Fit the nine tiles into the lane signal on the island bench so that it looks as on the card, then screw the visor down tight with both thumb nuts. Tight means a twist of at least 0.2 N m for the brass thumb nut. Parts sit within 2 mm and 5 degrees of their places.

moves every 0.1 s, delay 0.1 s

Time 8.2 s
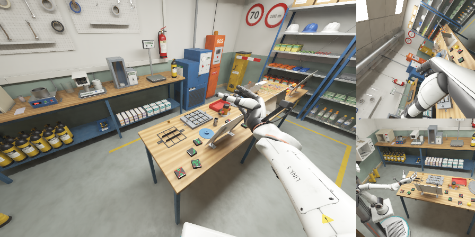C536 R560555376440484578578510562136t521485675i530649677m506649678r482650673l460647646e533542215

B481550478
B482547480
B483544481
B484542481
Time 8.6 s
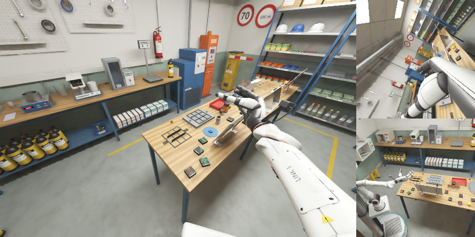C536 R560555376440484578578510562136t521485675i530649677m506649678r482650673l460647646e533542215

B485539483
B486536485
B487532486
B489529487
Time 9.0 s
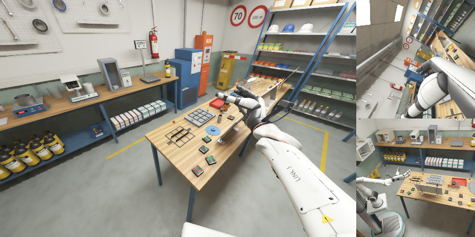C536 R560555376440484578578510562136t521485675i530649677m506649678r482650673l460647646e532542215

B490525489
B491522491
B493518492
B495515493
